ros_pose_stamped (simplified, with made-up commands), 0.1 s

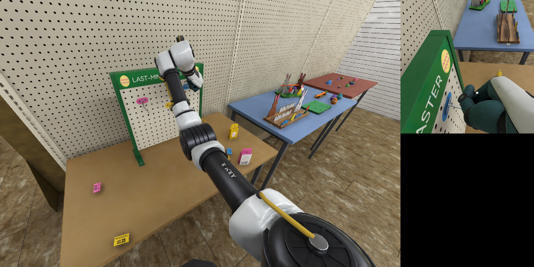R 662 -486 1179, 63 2 -77, -25 -94 -23, 0, tips 38 79 90, 19 32 79, 5 40 64, -10 38 59, -22 38 54. Base. Head -41 35. Camera 86 -62 1438, 59 -53 -61, -65 -76 3
pose: {position: {x: 0.6623, y: -0.4864, z: 1.1787}, orientation: {x: -0.928, y: 0.158, z: -0.330, w: 0.069}}
gripper: {position: 0.0000}
thumb: {thumb_x: 0.0382, thumb_y: 0.0786, thumb_z: 0.0902}
index: {index_x: 0.0190, index_y: 0.0318, index_z: 0.0789}
middle: {middle_x: 0.0051, middle_y: 0.0401, middle_z: 0.0639}
ring: {ring_x: -0.0099, ring_y: 0.0378, ring_z: 0.0590}
little: {little_x: -0.0222, little_y: 0.0377, little_z: 0.0540}
base: {forward: 0.0000, left: 0.0000, turn_left: 0.000}
head: {pan: -0.710, tilt: 0.611}

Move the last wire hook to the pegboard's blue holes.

pose: {position: {x: 0.6617, y: -0.4866, z: 1.1755}, orientation: {x: -0.915, y: 0.149, z: -0.367, w: 0.072}}
thumb: {thumb_x: 0.0347, thumb_y: 0.0794, thumb_z: 0.0894}
index: {index_x: 0.0191, index_y: 0.0324, index_z: 0.0782}
middle: {middle_x: 0.0052, middle_y: 0.0396, middle_z: 0.0646}
ring: {ring_x: -0.0098, ring_y: 0.0380, ring_z: 0.0591}
little: {little_x: -0.0221, little_y: 0.0377, little_z: 0.0540}
